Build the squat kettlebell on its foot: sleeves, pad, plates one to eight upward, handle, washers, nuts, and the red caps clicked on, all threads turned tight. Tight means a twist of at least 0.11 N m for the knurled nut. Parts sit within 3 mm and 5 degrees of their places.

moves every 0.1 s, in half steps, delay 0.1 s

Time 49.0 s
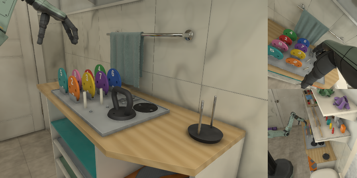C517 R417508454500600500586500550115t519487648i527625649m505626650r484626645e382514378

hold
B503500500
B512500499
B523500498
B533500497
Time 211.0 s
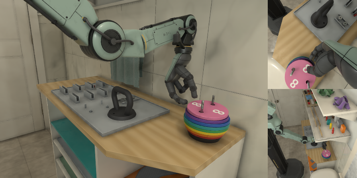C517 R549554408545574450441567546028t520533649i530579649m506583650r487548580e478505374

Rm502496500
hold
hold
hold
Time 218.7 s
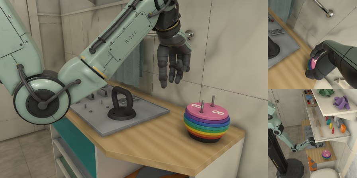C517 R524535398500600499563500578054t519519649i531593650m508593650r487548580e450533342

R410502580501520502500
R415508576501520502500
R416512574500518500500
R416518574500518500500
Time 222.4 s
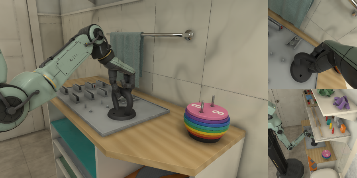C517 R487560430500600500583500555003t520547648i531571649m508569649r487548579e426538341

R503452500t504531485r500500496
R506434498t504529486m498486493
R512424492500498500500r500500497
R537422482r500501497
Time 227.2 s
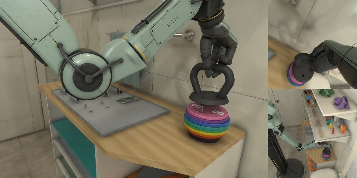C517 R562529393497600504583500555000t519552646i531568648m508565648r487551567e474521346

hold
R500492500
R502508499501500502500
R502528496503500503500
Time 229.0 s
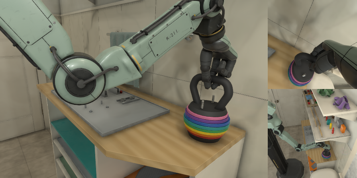C517 R562538393495600506583501555000t519549647i531570648m508566648r487551567e471523344

Rt500484501i500513501m500515501r500499506
Rt500483502i499516501m500519501r500497508
Rt500484502i499514501m500514501r500498508
Ri499507501m500507501r500499506
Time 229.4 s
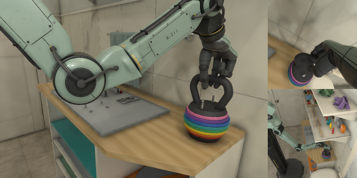C517 R562538393495600506583501555032t519533648i531585650m508583649r487549574e471523344

Ri500501500r500500504
Rt500498500i500498500
hold
R500480500t500499500r500500501
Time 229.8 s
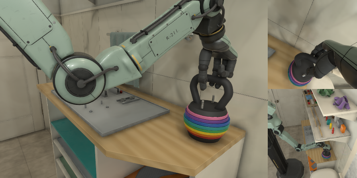C517 R562538393495600506583501555042t519526649i531588650m508587650r487548579e471523344

R500456500i500499500
R500436500
R499430498
R499430498
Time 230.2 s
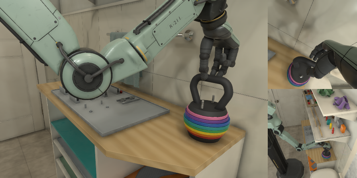C517 R562528393496600506583500555042t519526649i530587650m508587650r487548580e475520346

R500440500
R500462500
hold
hold
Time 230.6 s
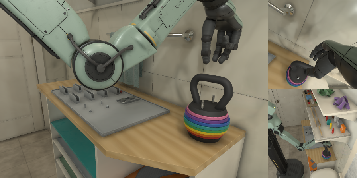C517 R562517393496600506583500555042t519526649i530587650m508587650r487548580e480516347

R500500500
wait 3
R501502502
hold
hold
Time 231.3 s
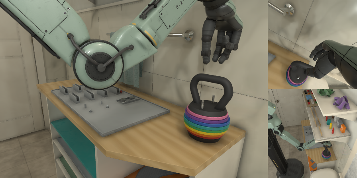C517 R562517393495600506583501555042t519526649i530587650m508587650r487548580e480515347

hold
B496500504
B487500512
B476499522
B465499531
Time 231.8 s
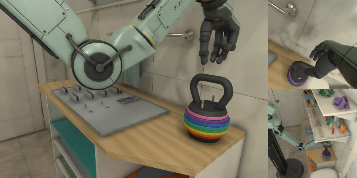C517 R560518394495600506582501557042t519526649i530587650m508587650r487548580e478515348

R492494499 B457499538
R494496500 B451498544
B446498550
B444497551
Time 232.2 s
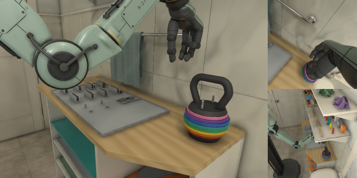C517 R533517403494600505575501566042t519526649i530587650m508587650r487548580e458515347

B444497551
B446498547
B451498543
B458498540
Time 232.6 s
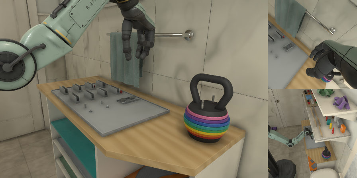C517 R493517409494600504563501578042t519526649i531587650m508587650r487548580e426516341

B466499531
B475499520
R506502500 B486500512
B498500506
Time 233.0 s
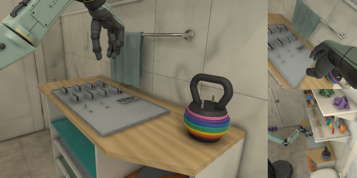C517 R473517410494600504556500583042t519526649i531587650m508587650r487548580e415516337

B509500509
B518500518
B527500529
R498502504 B535501538
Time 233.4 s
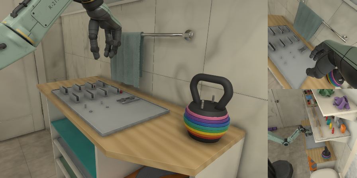C517 R473517415493600504554500584042t519526649i531587650m508587650r487548580e416515341

B543502546
B549502550
B554502554
B557503558
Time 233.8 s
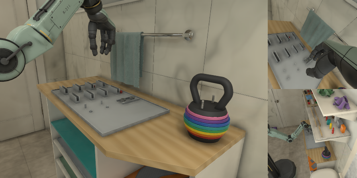C517 R462517450493600502540501592042t519526649i531587650m508587650r487548580e418516371

B559503560
R496500501 B559503559
B557503558
B553503555
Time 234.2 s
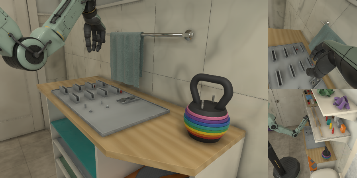C517 R444517489492600501523501597042t519526649i531587650m508587650r487548580e414516403

B549503549
B543502542
R500498497 B535502534
B526501527
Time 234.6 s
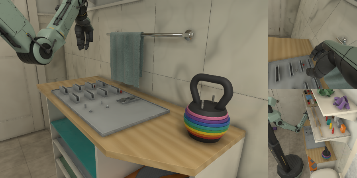C517 R426517514493600500509501600042t519526649i531587650m508587650r487548580e409515422

R502496496 B517501516
R503496495 B508501507
hold
hold
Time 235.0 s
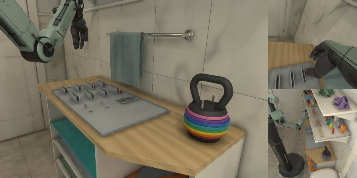C517 R417517525493600499504501600042t519526649i531587650m508587650r487548580e406515431

hold
hold
R506526498493488498500t500499500i500501500 B500500500
R515554490488474495500t500495500i500505500m500504500
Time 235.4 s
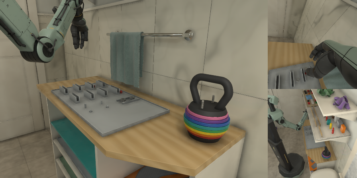C517 R417517524493600500504501600042t519526649i531587650m508587650r487548580e406516431

R523580483482464492500t500492500i500508500m500507500
R527598479478456490500t500489500i500510500m500510500
R527610479475452490500t500489500i500511500m500511500
R526614478477450488500t500489500i500511500m500511500
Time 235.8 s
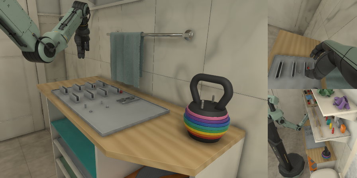C517 R422534520501599485478515596057t519518649i531594650m508594650r487548580e409516430

R526614478480452486500t500489500i500511500m500511500
R523610478483456486500t500489500i500511500m500511500
R515594484488468489500t500488500i500511500m500511500
R509570492495482494500
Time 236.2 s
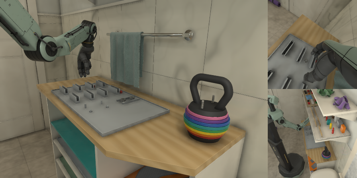C517 R429559515518594471447534578085t519505649i531608650m508608650r487548580e410514431

R503536497
R500510497
hold
hold
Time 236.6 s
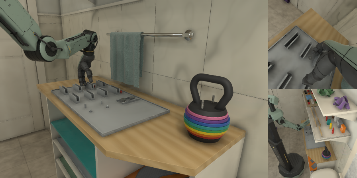C517 R430569513523593471442537573100t519496649i531616650m508615650r487548580e409515431

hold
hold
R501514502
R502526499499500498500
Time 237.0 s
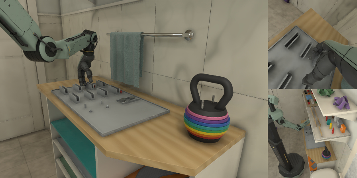C517 R430569513523593471442537573100t519496649i531616650m508615650r487548580e409515431

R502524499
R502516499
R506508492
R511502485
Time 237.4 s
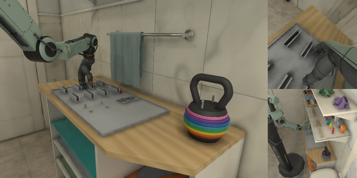C517 R431574513523593470443538573101t519496649i531616650m508615650r487548580e409515430

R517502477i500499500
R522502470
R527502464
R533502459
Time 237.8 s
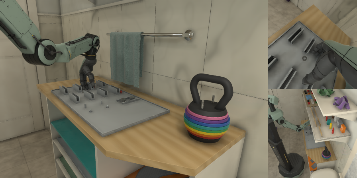C517 R435574508523593471443537573101t519496649i531616650m508616650r487548580e410518427

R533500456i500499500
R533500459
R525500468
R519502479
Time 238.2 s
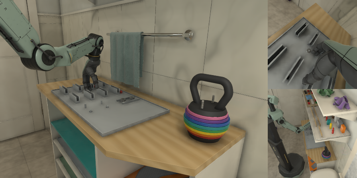C517 R442574499523593471443537573100t519496649i531615650m508616650r487548580e412521421

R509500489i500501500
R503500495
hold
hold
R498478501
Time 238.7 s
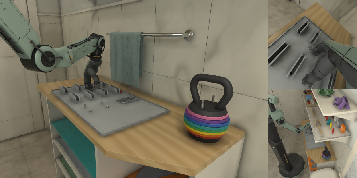C517 R443574496523593471443537573101t519496649i531616650m508616650r487548580e413522419

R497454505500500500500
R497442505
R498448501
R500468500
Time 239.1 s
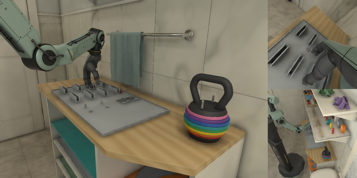C517 R443566497523593471443537573101t519496649i531616650m508616650r487548580e413521420

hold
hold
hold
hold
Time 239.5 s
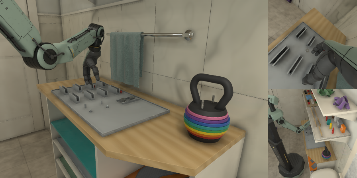C517 R443562497523593471443537573101t519496649i531616650m508616650r487548580e414520421

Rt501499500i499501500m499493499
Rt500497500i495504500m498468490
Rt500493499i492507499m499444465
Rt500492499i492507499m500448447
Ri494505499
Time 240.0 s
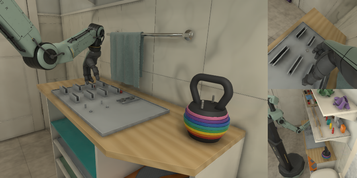C517 R443562497523593471443537573089t519493649i526620650m505581638r487548580e414520421

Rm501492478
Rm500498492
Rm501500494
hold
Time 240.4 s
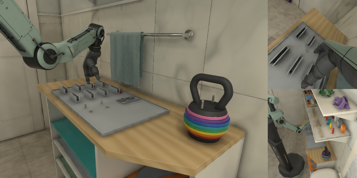C517 R443562497523593471443537573082t519487647i520624649m507552594r487548580e414520421

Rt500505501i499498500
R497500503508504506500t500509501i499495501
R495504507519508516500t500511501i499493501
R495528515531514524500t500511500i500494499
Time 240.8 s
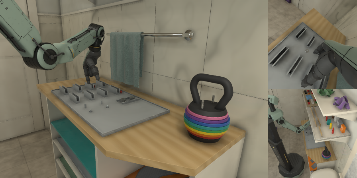C517 R442562497521594473443535574075t519492648i519618650m508553590r487548580e414521420

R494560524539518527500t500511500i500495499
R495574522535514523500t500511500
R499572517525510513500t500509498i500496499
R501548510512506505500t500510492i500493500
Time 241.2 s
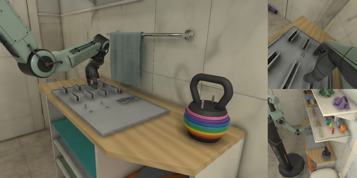C517 R441573503502600495448505585056t519506649i519609650m508553590r487548580e414526411

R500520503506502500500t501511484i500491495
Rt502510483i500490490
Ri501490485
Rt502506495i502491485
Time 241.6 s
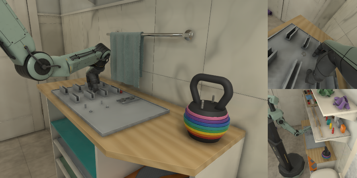C517 R440579504500600501450499586034t521521632i520596643m508553590r487548580e413527408

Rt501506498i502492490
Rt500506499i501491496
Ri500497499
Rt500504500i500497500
